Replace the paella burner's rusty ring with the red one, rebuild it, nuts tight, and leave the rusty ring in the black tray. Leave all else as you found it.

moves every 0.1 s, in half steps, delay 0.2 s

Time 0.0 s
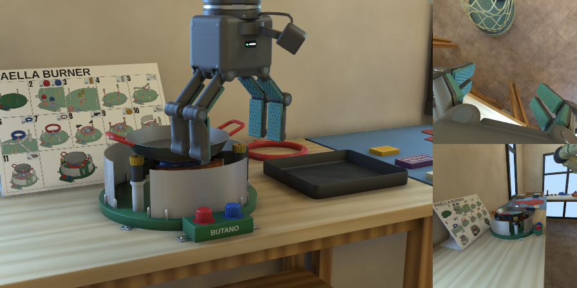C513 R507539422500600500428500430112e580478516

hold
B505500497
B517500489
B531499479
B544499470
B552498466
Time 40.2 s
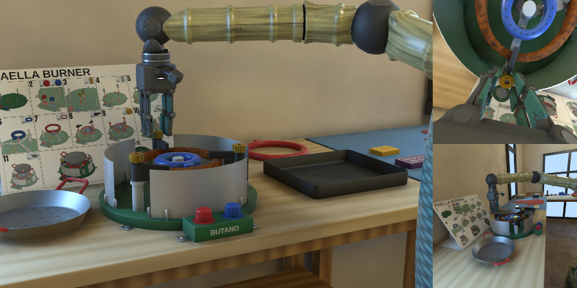C513 R471571591499600500410500457031e591511579

R479500500
R474500526
R472500546
R470500550
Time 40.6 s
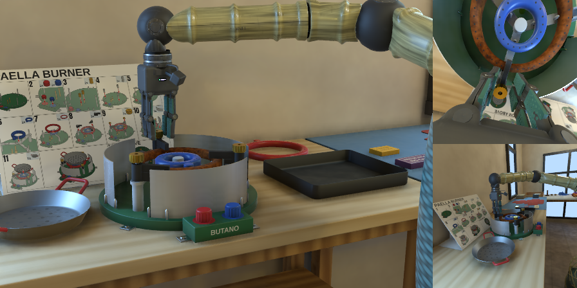C513 R471571587500600500410500457032e590511578

R485500540
R503500523
R519500499
R525500473
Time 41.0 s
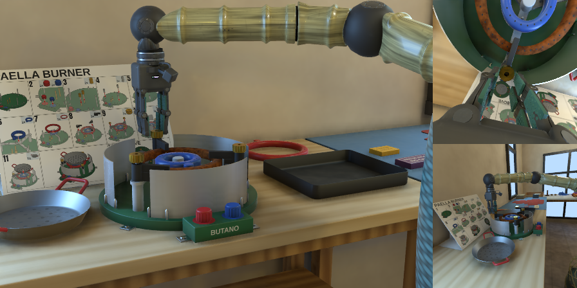C513 R466571597501600500410500457031e584514575

R525500455
R528498449
R515498460
R495498476
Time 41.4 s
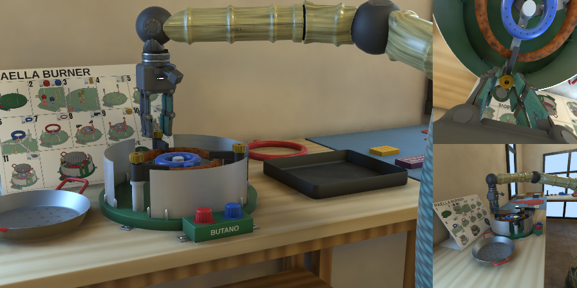C513 R470571592499600500410500457031e589512578

R479498500
R474500526
R473500544
R471502548
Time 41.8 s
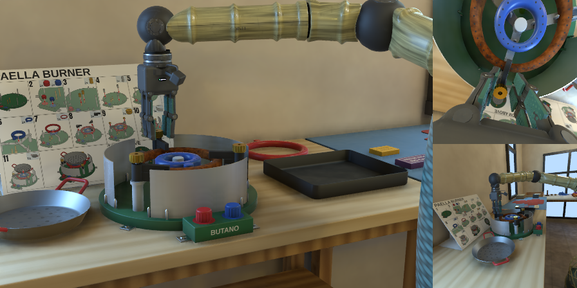C513 R470571588500600500410500457032e588512577

R485502540
R502502524
R519500499
R526498471
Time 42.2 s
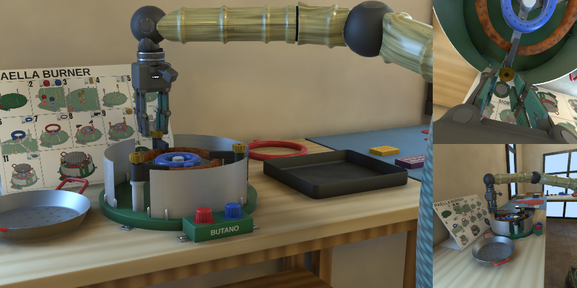C513 R466571597500600500410500457031e584514575

R525498455
R528498449
R515498460
R495498476
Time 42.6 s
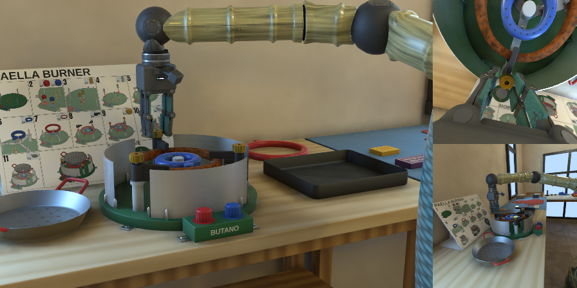C513 R470571592499600500410500457031e589512578

R479498500
R474500526
R472500546
R472502551
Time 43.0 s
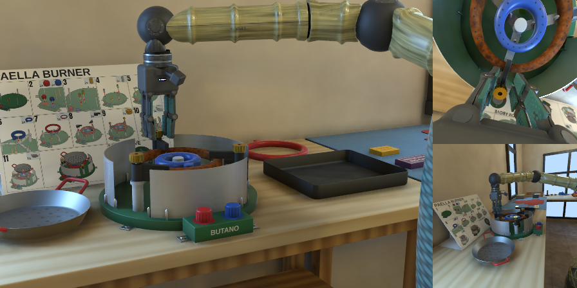C513 R470571588500600500410500457031e588512577

R485500540
R503500523
R519500499
R525500473
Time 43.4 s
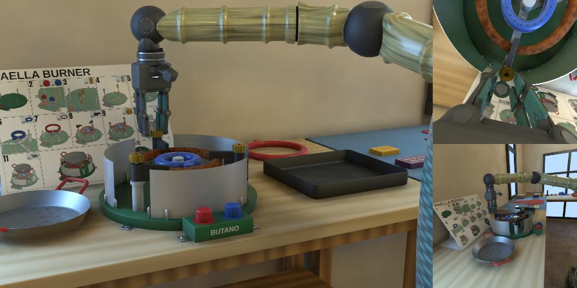C513 R466571597500600500410500457031e584514575

R525500455
R528500449
R521498463
R513498485
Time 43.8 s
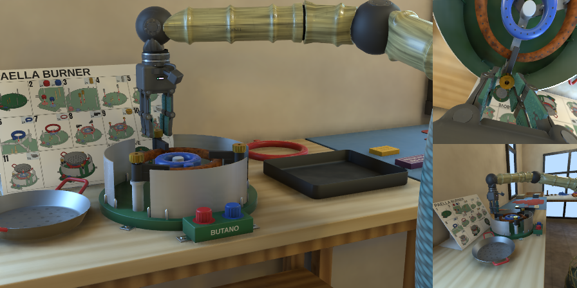C513 R470571592499600500410500457031e589512578

hold
hold
R501498503
R492500498
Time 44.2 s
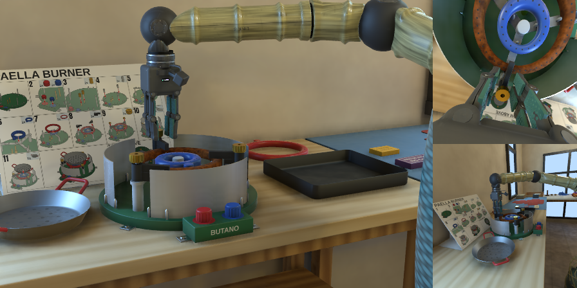C513 R473571587499600500410499456031e593511579

R483500497
R476500514
R475498536
R471498548
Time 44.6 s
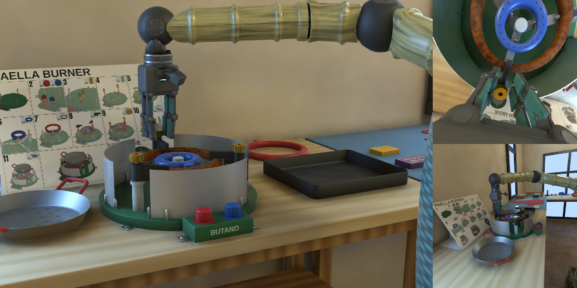C513 R470571588500600500410500457031e589512578

R473500544
R491500532
R510500515
R523500488
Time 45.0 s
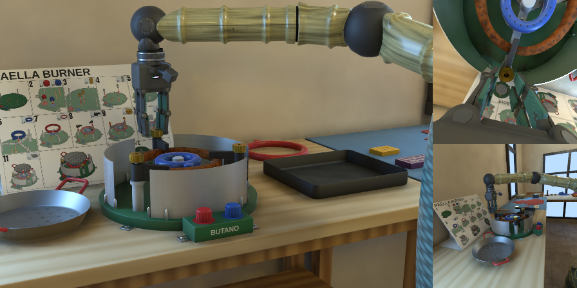C513 R466571597501600500410500457031e584514575

R527500465
R526500453
R525498452
R508498465
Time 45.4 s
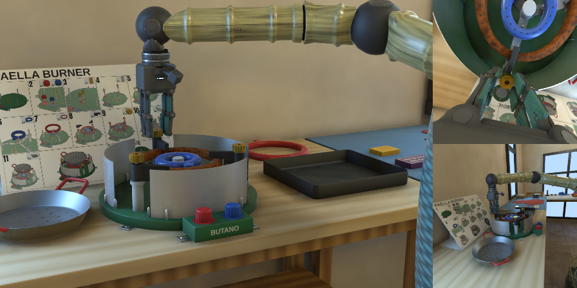C513 R470571592499600500410500457031e588513578

R488498484
R475500511
R473500535
R471500548
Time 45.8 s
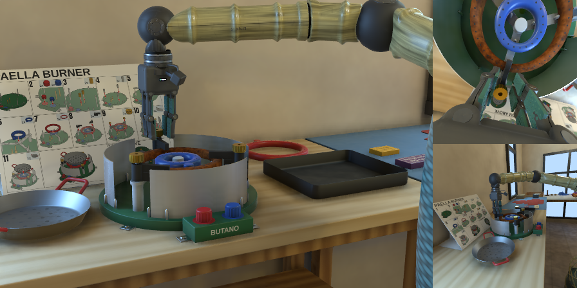C513 R471571587500600500410500457032e591511578

R474500547
R491500532
R509502512
R525500489
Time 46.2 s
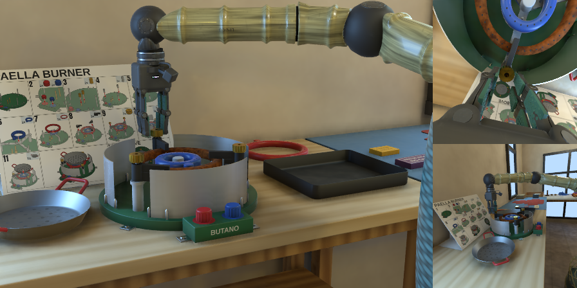C513 R466571597501600500410500457031e584514575

R527498465
R526498453
R527500451
R518504455
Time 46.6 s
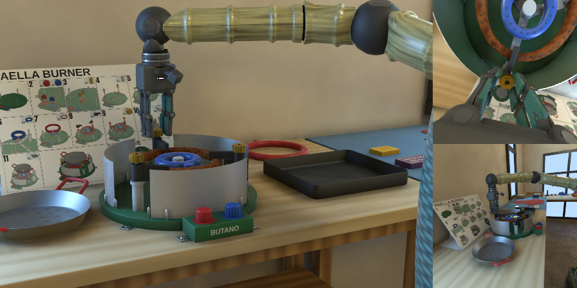C513 R470571592499600500410500457031e588513578

R510508462
R506512473
R504514484
R502512492
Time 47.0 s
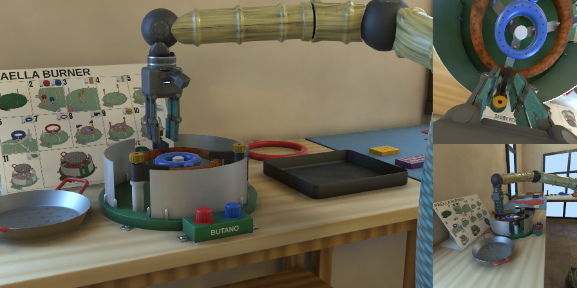C513 R474572584499600501410500457031e593511579

R502508497
R501504498
hold
hold
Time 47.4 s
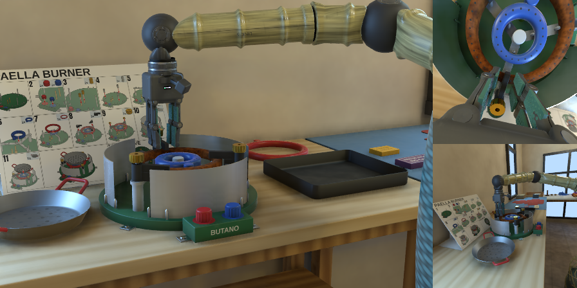C513 R474575582500600500410500457031e594512580

R498500499500500500469
hold
R500498500
hold
R500498500
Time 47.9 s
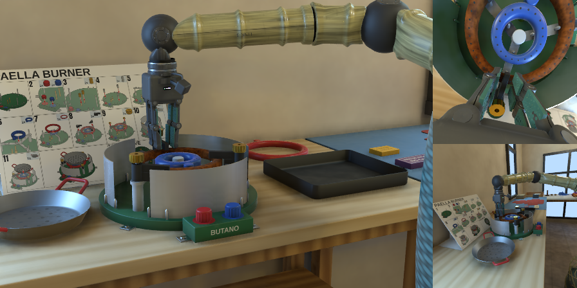C513 R474575582500600500410500457017e593512580

hold
hold
R500492500
R500488500
R498486499
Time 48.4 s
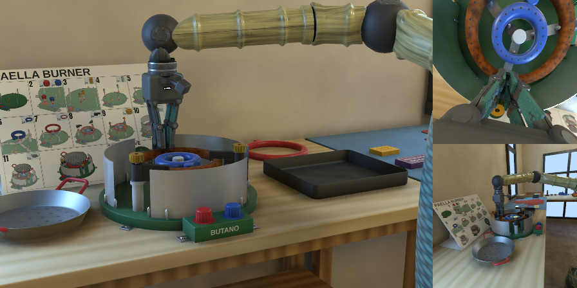C513 R474575582500600500410500457009e594512580

R498488499
hold
R500496500
R500496500500500500500
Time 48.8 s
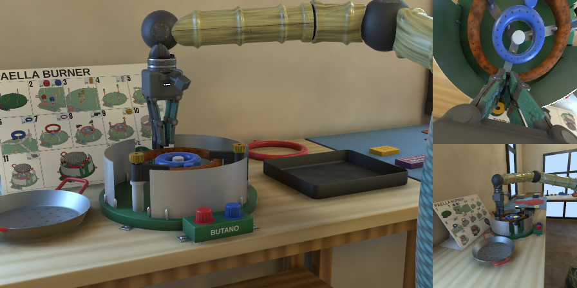C513 R474573582500600500410500457009e593511580

hold
hold
R497500498502510501500
R493500496502520501500
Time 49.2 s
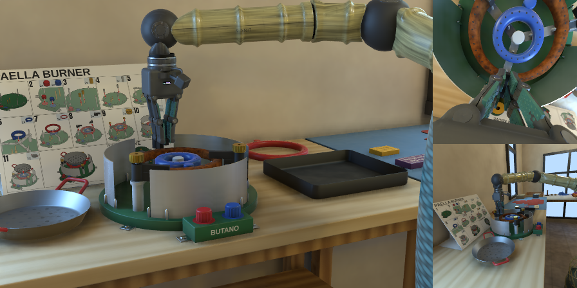C513 R474572582500600499410500457009e593511580

R489500496500530500500
R485500494500536500500
R484500496500538500500
R483498497502540501500
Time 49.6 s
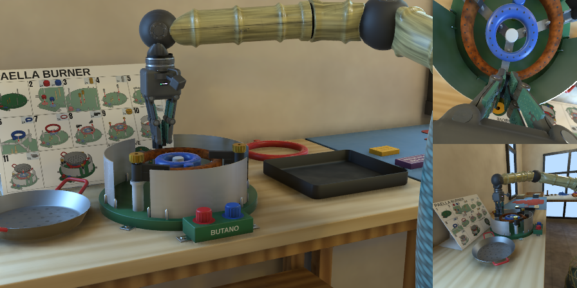C513 R472573582500600499404500473009e591510578

R485496498502540501500
R484496500502538501500
R484498500502538501500
R485498503502538501500
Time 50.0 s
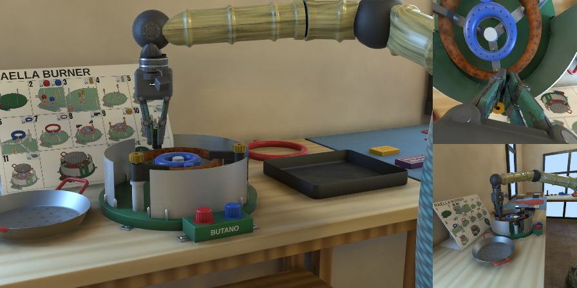C513 R469573581500600500400500499009e588509576

R485498503502538501500
R484498505502538501500
R485498506502538501500
R485500506501538503500
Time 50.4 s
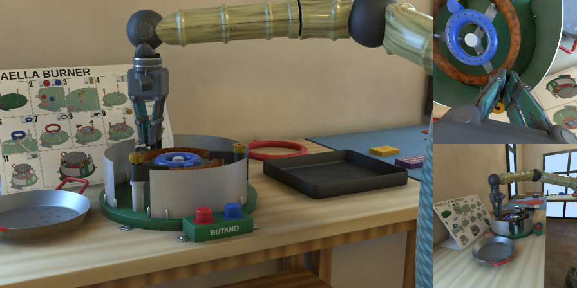C513 R466573582501600500404501529009e585509574

R487502507501532503500
R490502506500526500500
R494506503500516500500
R497508501
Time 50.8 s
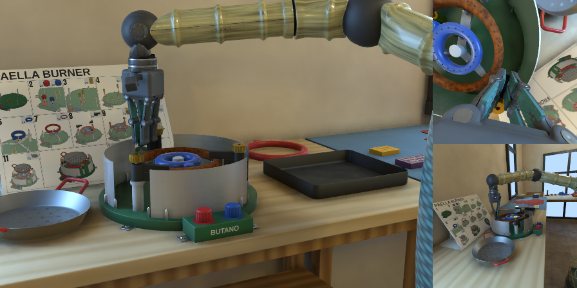C513 R463573583500600500417500556009e581509572

R500508500
R500506500
hold
hold
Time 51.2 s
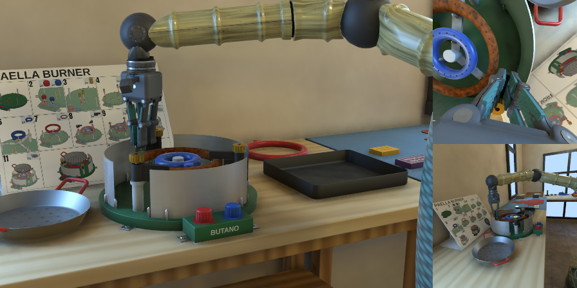C513 R462575583500600500420500560009e581509572

R498500499500498500532
hold
hold
hold
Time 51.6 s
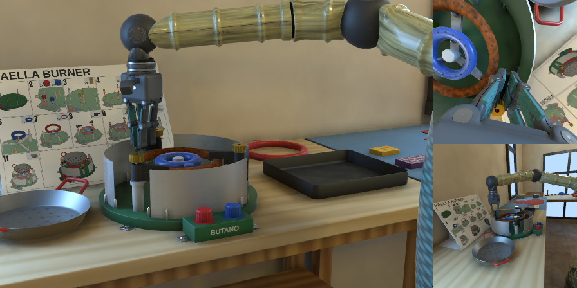C513 R462575583500600500420500560023e581509572

R500496500
R501482498
R504464497500502500500
R512444495500510500500
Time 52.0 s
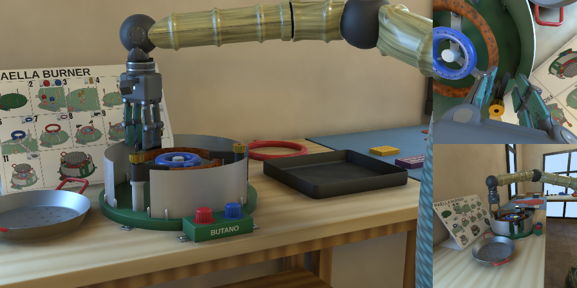C513 R462575583500600500420500559042e581509572

R521434491500522500500
R540448481500542500500
R559466473500560500500
R571484471500572500500e569448516
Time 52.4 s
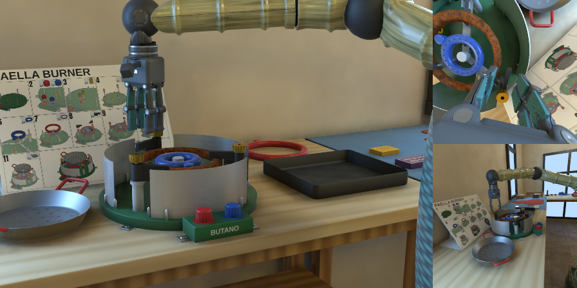C513 R466563582500600500427500569042e587501572

R577494470498576499500e571448512
R578500468498578499500e572452511
R577500465498580499500
R579500466498580499500
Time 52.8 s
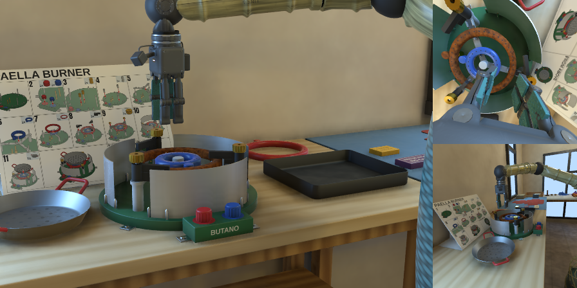C513 R481560575500600500473500596042e602490575

R579500466498578499500
R578500468500578500500
R576500467498578499500
R573504468498576499500
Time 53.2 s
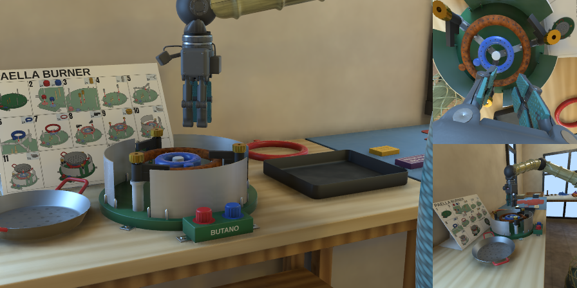C513 R495560569499600500524500597042e613482575

R567512471499568497500
R550530480499550497500
R530546487498532499500
R515550494500516500500
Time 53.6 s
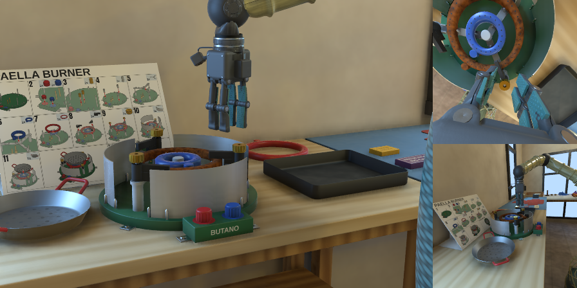C513 R511561562500600500571500570042e626472572

R504538497500506500500
R501518498
hold
R500500500
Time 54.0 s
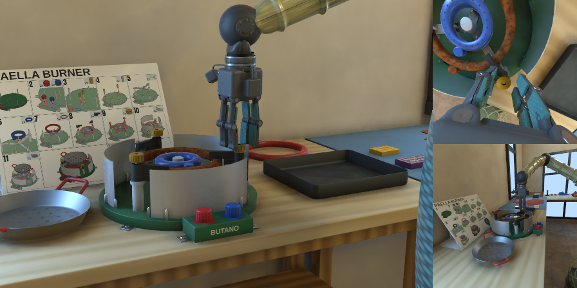C513 R515571560500600500582500558042e627472573

hold
R498500499500500500460
R498500499500500500460
R501500498500500500461
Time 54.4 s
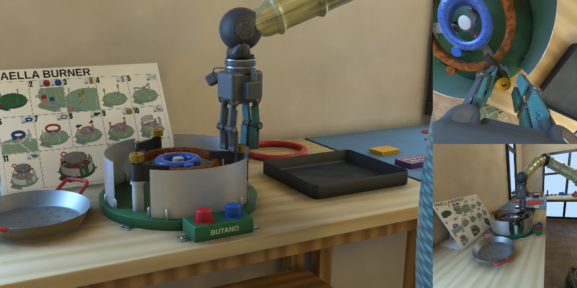C513 R515571560500600500582500558041e627472573

hold
R501500503500498500500
R501500503500486500500
R501500503500470500500
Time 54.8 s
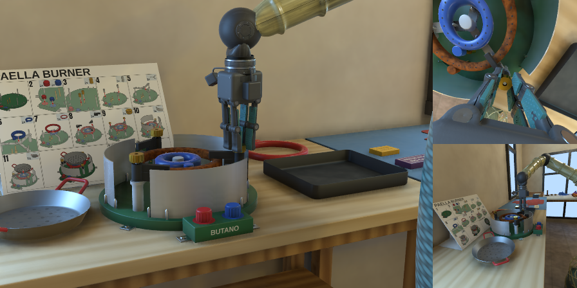C513 R515571560500600500581500558022e627472573

R501500503500452500500
R501500503500436500500
R501500503500424500500
R501500503500420500500
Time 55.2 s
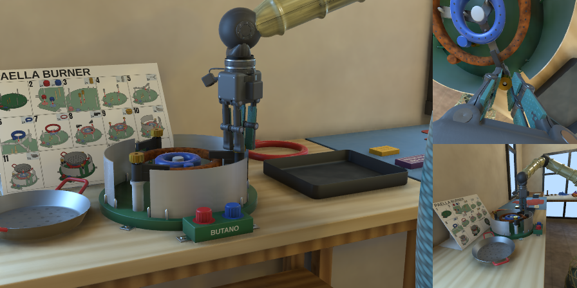C513 R515571560500600500564500577022e628475575

R501500503500432500500
R501500503500448500500
R501500503500470500500
hold
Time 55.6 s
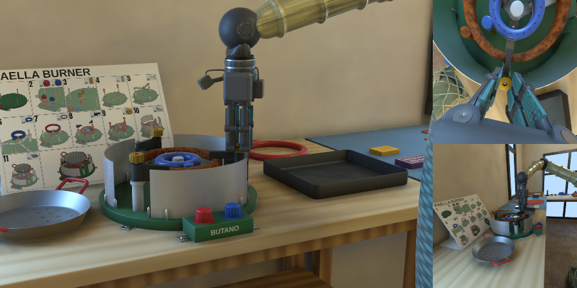C513 R515571560500600500513500599022e629482580

hold
R500500500
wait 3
R500500500500500500510
R500500500500500500509
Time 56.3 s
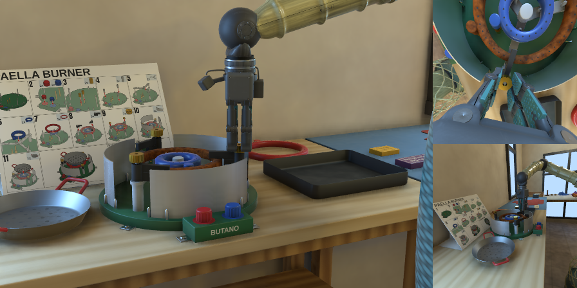C513 R515571560500600500508500600022e629483580

hold
hold
hold
R501498503
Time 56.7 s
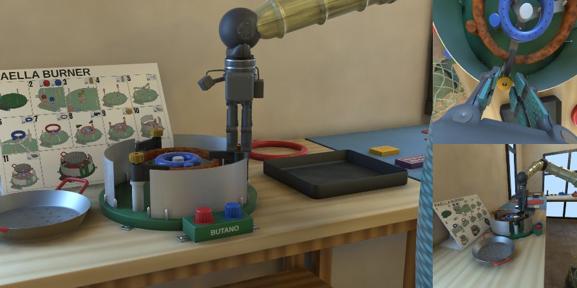C513 R515571560500600500508500600031e629483580

R502498508
R519500506
R538500498
R537500491
R516500484
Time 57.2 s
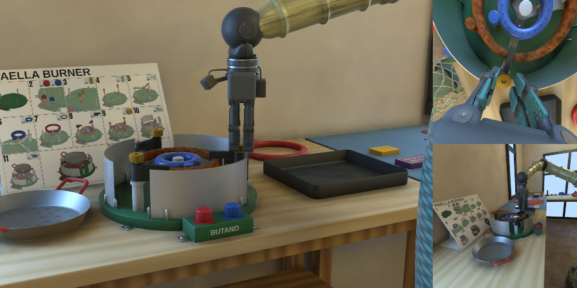C513 R519571560500600499508501600032e633483581

R481500485
R454498492
R444498498
R442500497500500500500
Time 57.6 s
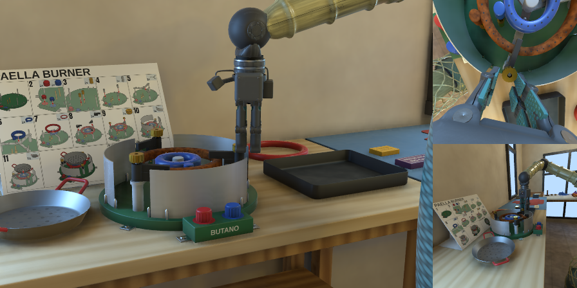C513 R519571559500600500508500600032e633482580

R460500505
R485500514
R517500514
R543500506
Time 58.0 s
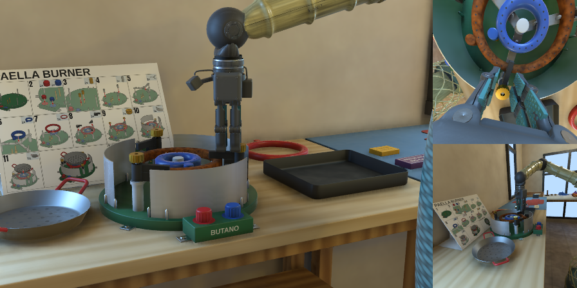C513 R509571560501600500509500600031e623483579

R556498499
R558498498
R540500490
R514500483
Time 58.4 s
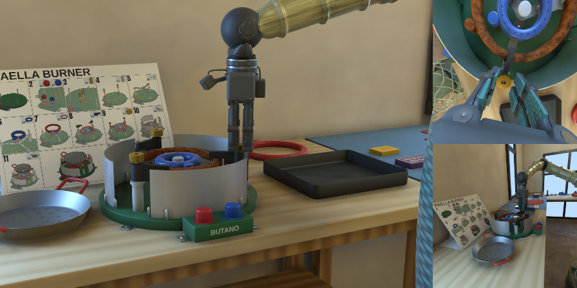C513 R519571560500600500508500600032e633482580

R481500485
R456500493
R444500498
R441500499
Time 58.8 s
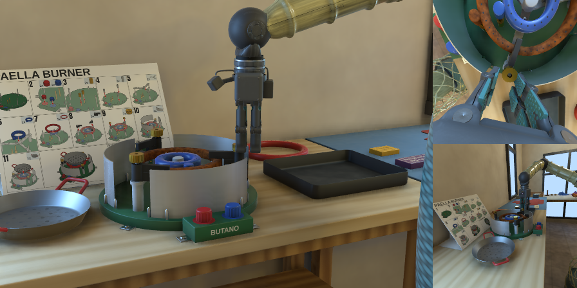C513 R518571559500600500509500600031e631481579

R459500507
R485500514
R517498514
R543498506
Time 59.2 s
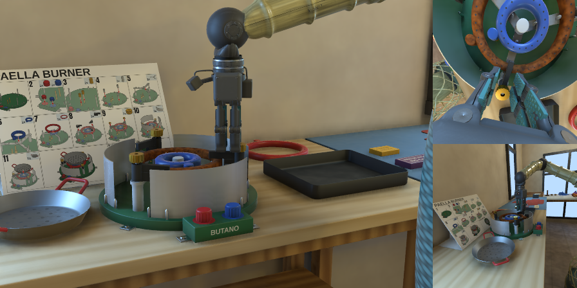C513 R509571561501600500509500600031e623483579

R556498499
R558500498
R538500489
R514500483
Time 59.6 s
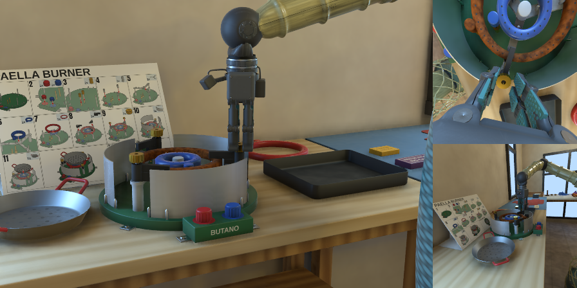C513 R518571560500600500509500600032e630482580

R481500485
R456500493
R444500498
R442500497
